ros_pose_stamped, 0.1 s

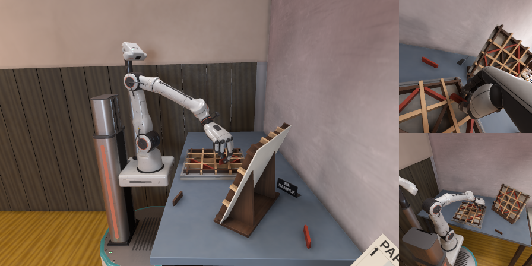R 509 -198 86, 8 -2 -100, 67 -74 7, 5, tips 21 54 177, 34 80 178, 9 80 178, -15 61 79, -31 60 72. Base. Camera 428 -1278 554, -4 96 -29, 100 3 -3
pose: {position: {x: 0.5087, y: -0.1978, z: 0.0862}, orientation: {x: 0.932, y: 0.361, z: 0.036, w: 0.022}}
gripper: {position: 0.0048}
thumb: {thumb_x: 0.0212, thumb_y: 0.0542, thumb_z: 0.1766}
index: {index_x: 0.0337, index_y: 0.0800, index_z: 0.1779}
middle: {middle_x: 0.0089, middle_y: 0.0804, middle_z: 0.1779}
ring: {ring_x: -0.0145, ring_y: 0.0612, ring_z: 0.0792}
little: {little_x: -0.0313, little_y: 0.0599, little_z: 0.0722}
base: {forward: 0.0000, left: 0.0000, turn_left: 0.000}

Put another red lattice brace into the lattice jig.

pose: {position: {x: 0.4970, y: -0.2077, z: 0.0763}, orientation: {x: 0.929, y: 0.367, z: 0.034, w: 0.022}}
gripper: {position: 0.0000}
thumb: {thumb_x: 0.0232, thumb_y: 0.0745, thumb_z: 0.1692}
index: {index_x: 0.0316, index_y: 0.0693, index_z: 0.1740}
middle: {middle_x: 0.0082, middle_y: 0.0708, middle_z: 0.1735}
ring: {ring_x: -0.0144, ring_y: 0.0609, ring_z: 0.0790}
little: {little_x: -0.0307, little_y: 0.0598, little_z: 0.0723}
